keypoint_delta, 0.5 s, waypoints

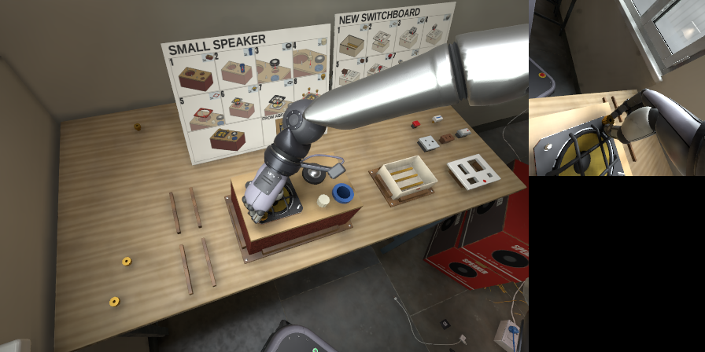R 40 485 208, 0 100 0, -63 0 -78, 5, tips 11 27 104, 13 51 105, 5 38 53, -8 36 47. Base. Camera 630, 8 85 52, 100 -9 0

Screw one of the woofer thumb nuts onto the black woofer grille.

R501500499503500485496500513t505515495i502488496m500500500r500500500 B500500500
